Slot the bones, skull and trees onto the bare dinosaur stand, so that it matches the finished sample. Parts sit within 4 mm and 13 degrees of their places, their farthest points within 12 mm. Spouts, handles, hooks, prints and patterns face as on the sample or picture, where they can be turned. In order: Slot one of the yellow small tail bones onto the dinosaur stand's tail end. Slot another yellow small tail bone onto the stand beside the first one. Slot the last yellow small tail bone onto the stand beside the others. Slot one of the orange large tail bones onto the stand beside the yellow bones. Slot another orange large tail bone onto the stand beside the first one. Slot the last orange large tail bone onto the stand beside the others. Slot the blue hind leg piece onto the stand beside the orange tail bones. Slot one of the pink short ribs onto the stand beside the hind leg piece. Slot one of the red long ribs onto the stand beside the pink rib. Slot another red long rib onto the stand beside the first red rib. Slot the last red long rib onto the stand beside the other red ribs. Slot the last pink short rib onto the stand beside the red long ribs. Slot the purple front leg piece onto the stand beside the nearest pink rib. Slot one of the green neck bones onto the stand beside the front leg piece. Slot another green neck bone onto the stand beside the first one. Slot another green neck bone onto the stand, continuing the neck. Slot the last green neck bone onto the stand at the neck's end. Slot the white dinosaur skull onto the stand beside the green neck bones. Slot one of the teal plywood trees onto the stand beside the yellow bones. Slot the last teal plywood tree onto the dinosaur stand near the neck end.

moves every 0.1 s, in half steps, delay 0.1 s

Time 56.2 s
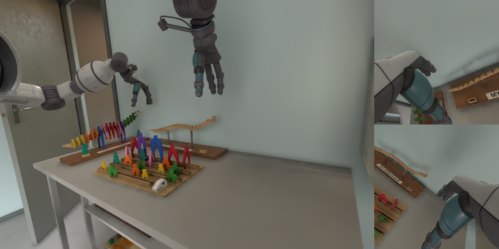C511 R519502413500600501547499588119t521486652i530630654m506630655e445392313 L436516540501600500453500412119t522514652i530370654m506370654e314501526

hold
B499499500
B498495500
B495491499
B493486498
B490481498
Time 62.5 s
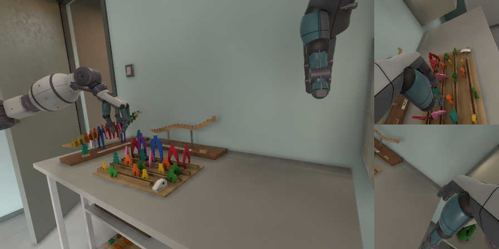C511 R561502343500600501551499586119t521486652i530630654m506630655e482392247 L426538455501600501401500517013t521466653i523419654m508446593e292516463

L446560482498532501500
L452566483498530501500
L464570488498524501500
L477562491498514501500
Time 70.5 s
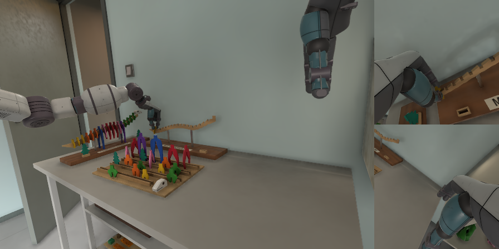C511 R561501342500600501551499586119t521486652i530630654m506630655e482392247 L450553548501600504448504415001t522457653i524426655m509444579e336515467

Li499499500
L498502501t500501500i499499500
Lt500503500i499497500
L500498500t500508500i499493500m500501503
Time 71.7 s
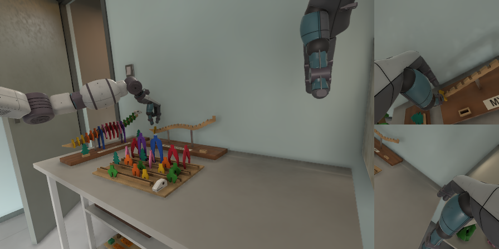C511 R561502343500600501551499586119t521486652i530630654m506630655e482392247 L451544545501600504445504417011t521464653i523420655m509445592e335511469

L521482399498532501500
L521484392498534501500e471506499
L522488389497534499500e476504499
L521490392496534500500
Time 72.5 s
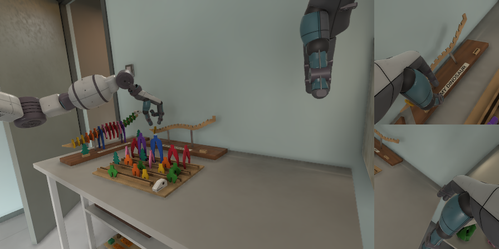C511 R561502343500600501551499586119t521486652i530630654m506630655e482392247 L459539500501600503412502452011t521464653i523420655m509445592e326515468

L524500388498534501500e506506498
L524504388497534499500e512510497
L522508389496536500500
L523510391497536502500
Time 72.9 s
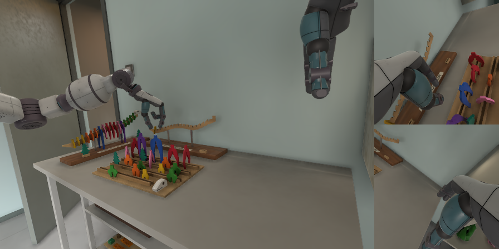C511 R561502343500600501551499586119t521486652i530630654m506630655e482392247 L463539476502600502403502476011t521464653i523420655m509445592e327517467

L523516391497534502500
L524520388497534502500
L521528392498534501500
L520536397498532501500e529520489
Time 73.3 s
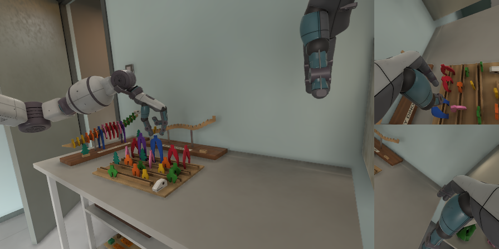C511 R561502343500600500551499586119t521486652i530630654m506630655e482392247 L468542452500600501400500501011t521464653i523420655m509445592e332521466

L519550410498528501500
L515560427497524499500
L509558454497516499500
L503546479
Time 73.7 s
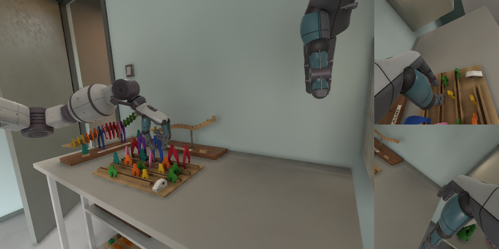C511 R561502343500600500551499586119t521486652i530630654m506630655e482391247 L471553434500600500402500521011t521464653i523420655m509445592e338527463

L501526494
L501510497
hold
hold
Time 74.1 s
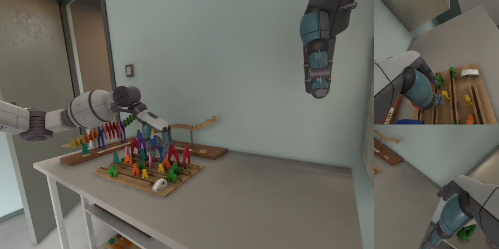C511 R561501343500600501551499586119t521486652i530630654m506630655e482391247 L471558433500600500402500522011t521464653i523420655m509445592e338530461

hold
hold
L504512502499496503500
L507526503499492503500t500498500i500503500
L504540500500494500500t500495500i501506500
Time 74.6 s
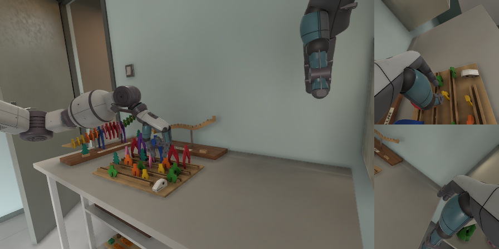C511 R561501343500600501551499586119t521486652i530630654m506630655e482392247 L472559433500600500402500521011t521464653i523420655m509445592e338530461

L502544499t500495500i501506500
L500536500t500495500i501506500
L500526500t500495500i501506500
L500514500t500498500i500504500
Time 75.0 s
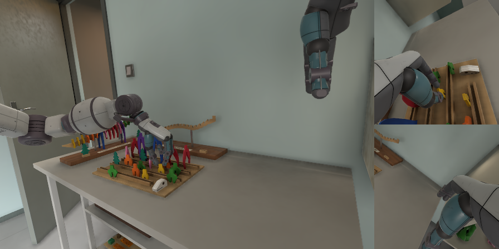C511 R561502343500600501551499586119t521486652i530630654m506630655e482392247 L472567433500600500402500518003t522459653i524426655m509445592e337535459

Lt500497499i500504499
Lt501493497i501507497m500500497
Lt501490496i502510496m500501496
Lt501490497
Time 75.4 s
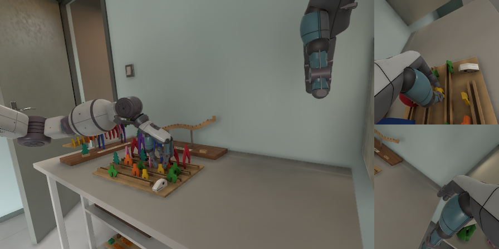C511 R561502343500600501551499586119t521486652i530630654m506630655e482392247 L472569433500600500402500518002t521459653i524427655m509445592e337535458

Lt501490497m500500496
Lt501490498m500500496
Lm500500496
Lt502490498m500500496
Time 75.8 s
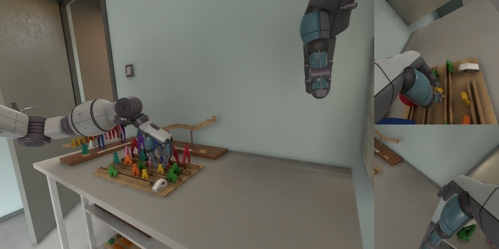C511 R561502343500600501551499586119t521486652i530630654m506630655e482392247 L472569433500600500402500518001t521458653i524428655m509446587e337535458

L500496500
L501480502m500500496e504484510
L499458503500498500500
L499432510500496500500m500499497
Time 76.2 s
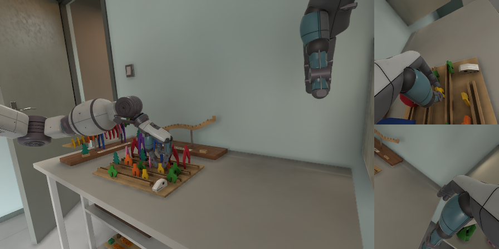C511 R561502343500600501551499586119t521486652i530630654m506630655e482392247 L472567433500600500402500518001t521458653i524428655m509446582e337534459

L497414518500494500500
L495404537500490500500
L489410554500484500500
L487420572500478500500
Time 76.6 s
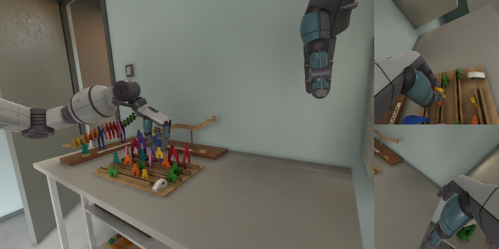C511 R561502343500600501551499586119t521486652i530630654m506630655e482392247 L472550437500600500401500513001t521458653i524428655m509445579e338527463

L486434587500472500500e481456519
L483450596500470500500
L483460601502468499500
L481474604502468499500
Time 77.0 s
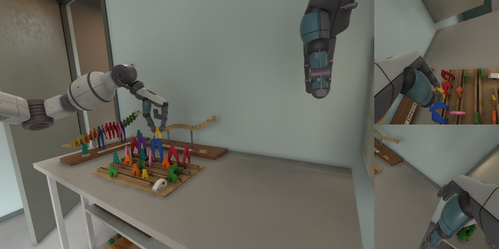C511 R561501343500600501551499586119t521486652i530630654m506630655e482392247 L469536455500600500400500494001t521458653i524428655m509445579e335518467

L481482609502468499500
L481490609502466499500
L480496607502466499500e483484506
L480500607502466499500
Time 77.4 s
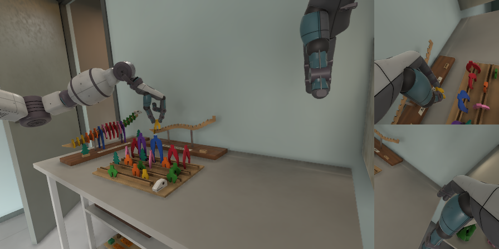C511 R561502343500600501551499586119t521486652i530630654m506630655e482392247 L465531478501600500405501470001t521457653i524428655m509445579e331514468

L481504609503466498500
L483508608503466498500
L483514608503466498500
L482518606503466501500
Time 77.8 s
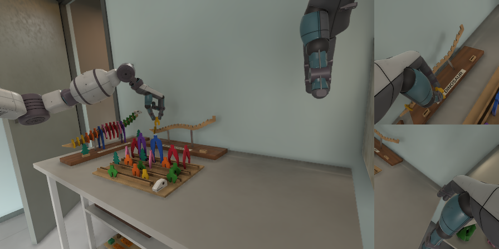C511 R561502343501600501551499586119t521486652i530630654m506630655e482392247 L461532501502600500415502447001t521457653i524428655m509445579e330512469

L482520606503466501500e511492502
L482522606504466500500e514490503
L483528603504466500500t503490497m500500499e519496500
L484530598504470500500e522498498
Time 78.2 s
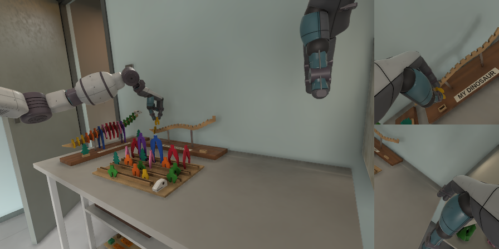C511 R561502343500600500551499586119t521486652i530630654m506630655e482392247 L458536524502600501431502428001t521457653i524428655m509445579e332510469

L485532588504472500500e525500498
L492532562504480500500e519504497
L496530535503488501500
L497518514
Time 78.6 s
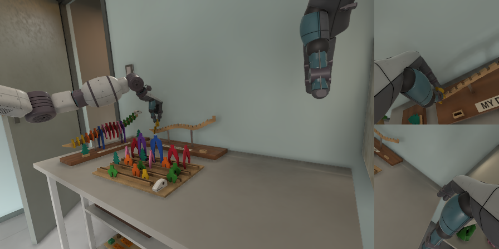C511 R561502343501600500551499586119t521486652i530630654m506630655e482392247 L455542543502600502447503415001t523457653i524427655m509445579e337510469

hold
L502500499502500499500
hold
Lt501489497i501512497
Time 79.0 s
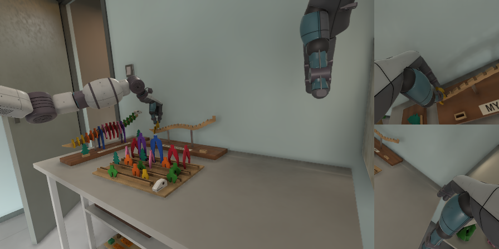C511 R561502343500600501551499586119t521486652i530630654m506630655e482392247 L454544545502600503449504414001t523457653i524427655m509445579e338511469

L503504498500506504500t501486496i502515495
L506508498501510509500
L504514500502508506500t502486496i503516495
L502522499
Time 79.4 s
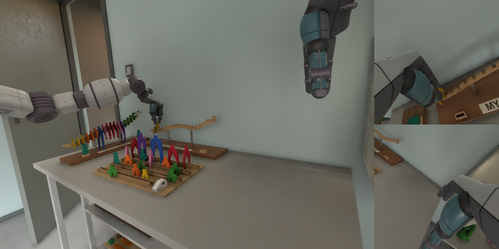C511 R561502343500600501551499586119t521486652i530630654m506630655e482392247 L455545544499600504445503416000t522457653i524428655m509445579e339510469

L497528499
L498528501
L498526501
L500522500
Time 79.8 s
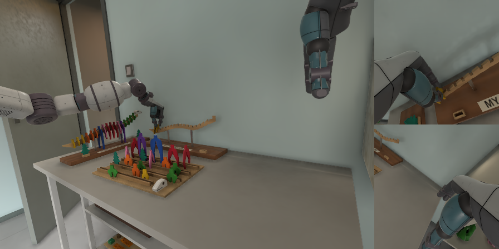C511 R561501343500600501551499586119t521486652i530630654m506630655e482392247 L455550544499600504444503417000t522457653i525428656m509445579e339513468

L500518500
L500516500
L500516500
hold
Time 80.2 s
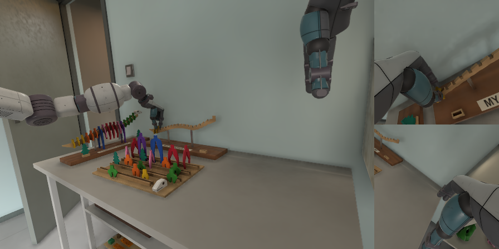C511 R561501342501600501551499586119t521486652i530630654m506630655e482392247 L455552544499600504444503417000t522457653i525427656m509445579e339514468

hold
L501512502t501493498i501508497
L501510502t500499500i500500501
L501508502t500501500i500499500
hold
L501506502t500501500i500499499
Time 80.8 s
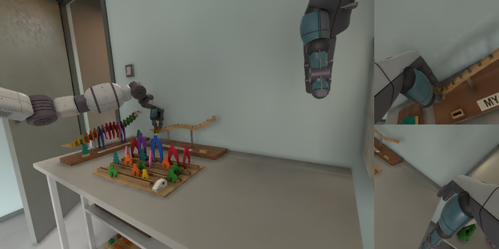C511 R561502342500600501551499586119t521486652i530630654m506630655e482392247 L455552544499600504444503417003t521458653i524426656m509445579e339514468

L500502500
L500498500t501504500i500495500m500500501
L500496500t501509500i499492500m500501507
L500490500t500510500
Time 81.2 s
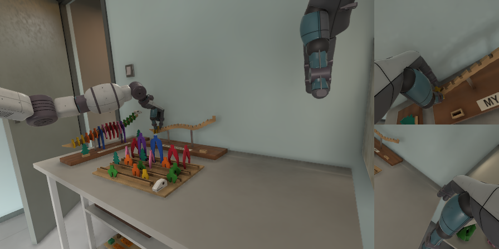C511 R561502343500600501551499586119t521486652i530630654m506630655e482392247 L455553544498600504444503417007t522461653i525423655m509445579e339514468

L500486500t500505500i499496499m500500507
L498478501t499500500m500500507
L500470500t500496500i500503500m500500508
L501464494500502500500t500495499i500505499m500500505e500480507
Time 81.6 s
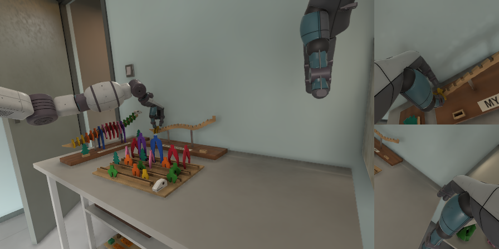C511 R561502343500600501551499586119t521486652i530630654m506630655e482392247 L455549544499600504444503417015t522467653i523418655m509446589e339513468

L502464485500506500500t500498500i499500500e493480507
L502468454498514501500t500499500i500501500e477490505
L503476422498524501500t500495499i501505499m500500499
L504484402497530499500t499500500i500501500m499500500
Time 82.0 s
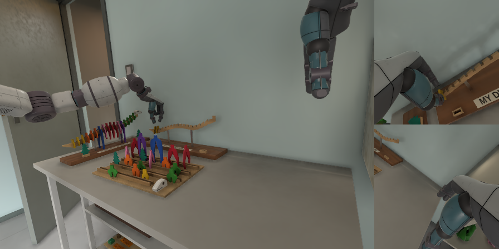C511 R561502343500600501551499586119t521486652i530630654m506630655e482392247 L455542537498600504438502421011t522464653i523420655m509446592e337510469

L505486395497532499500
L505488392497534499500t500502501i499497501m500500501
L505490392497534499500e468506499
L505492392496534500500
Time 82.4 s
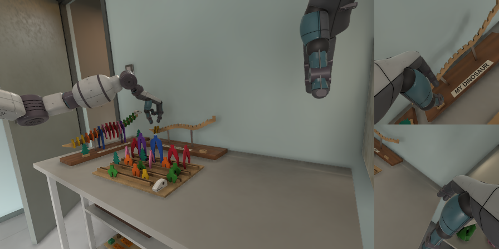C511 R561502343500600501551499586119t521486652i530630654m506630655e482392247 L456539515500600505421503438010t521464653i523421655m508446593e328513469

L505494392496534500500
L505498392496534500500
L505498392496534500500
L504498391496534500500e492506498
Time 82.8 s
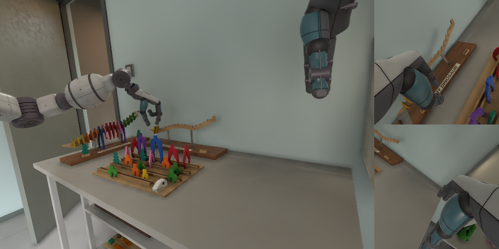C511 R561502343500600501551499586119t521486652i530630654m506630655e482392247 L457538492501600503409502459010t521464654i523420655m509446593e323515468

L506500390496534500500e496504498
L507504391497534502500e501508497
L507506391497534502500
L507510391496534500500
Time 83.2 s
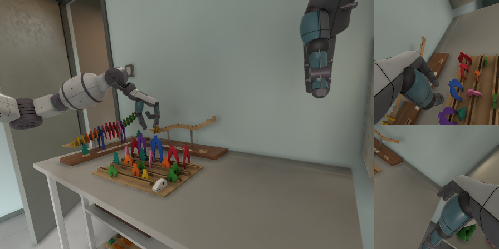C511 R561502343500600501551499586119t521486652i530630654m506630655e482392247 L457538469501600503401501483010t521464654i523420655m509446593e322516467

L505512392496534500500
L505518392497532502500
L506522394498532501500e520516494
L506530394497532499500e521520492
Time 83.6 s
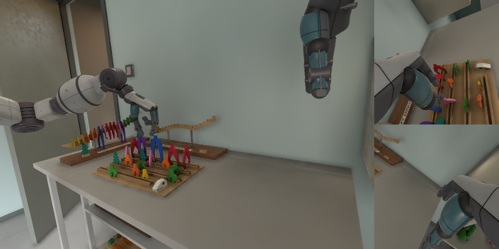C511 R561501343500600500551499586119t521486652i530630654m506630655e482392247 L458541446500600501400500507010t521464654i523420655m509446593e325520466

L506538401497532499500
L505552414497528502500
L504560431497522502500
L501556457498514501500
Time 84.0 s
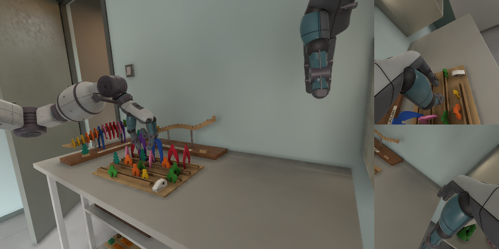C511 R561502343500600501551499586119t521486652i530630654m506630655e482392247 L459550426500600500404500529010t521464654i523420655m509446593e329526464

L500544481
L500524493
hold
L500500500
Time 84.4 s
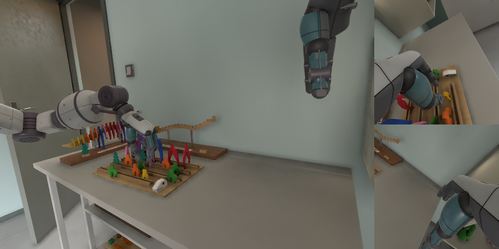C511 R561502343500600501551499586119t521486652i530630654m506630655e482392247 L459558422500600500405500532010t521464654i523420655m509446593e329531461

hold
L500504500
L500514500
L501528497499500498500t500497500i500502500
L501540497t500494500i501506500
L499546498t500494500
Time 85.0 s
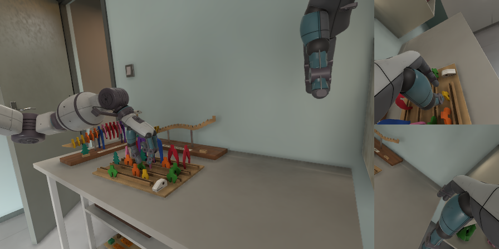C511 R561502343500600501551499586119t521486652i530630654m506630655e482392247 L459561421500600500405500532010t522463654i523421655m509446593e329533460

L498538501t500494500i501506500
L498528501t500495500i501506500
L500514500t500499499i500502499
Lt501495498i501505498m500500498
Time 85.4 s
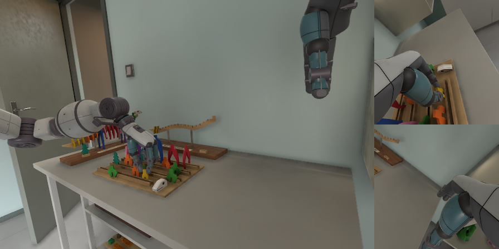C511 R561502343500600501551499586119t521486652i530630654m506630655e482392247 L459569421500600499405501532001t521458654i524426656m509446593e327537458

L500502500t501491497i501508497m500501496
Lt501490497i501509497
Lt501490497m500500496
Lm500500496
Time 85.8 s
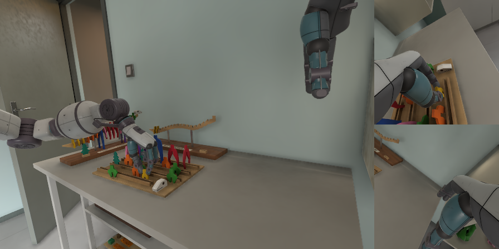C511 R561502343500600501551499586119t521486652i530630654m506630655e482392247 L459569421501600500405501532000t521457653i524427655m509446590e327537458

Lm500500496
Lm500500496
hold
L500498500m500500496
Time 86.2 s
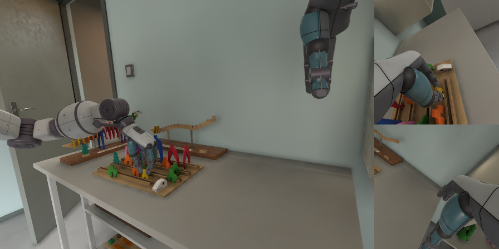C511 R561502343500600501551499586119t521486652i530630654m506630655e482392247 L459569421501600500405501532000t521457653i524427655m509446585e327537458

L500482500e504484510
L501460502m500500496
L501434509500498500500
L501416516500494500500m500499498
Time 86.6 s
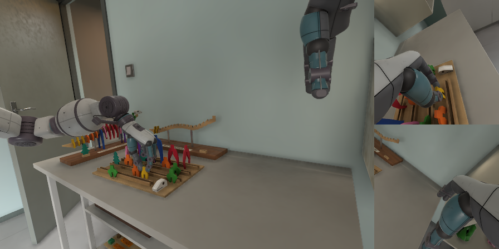C511 R561502343500600500551499586119t521486652i530630654m506630655e482392247 L459565422501600500405501532000t521457653i524427655m509446581e327534460

L500406533500490500500
L499410550500484500500
L501418568500478500500
L499430581500474500500
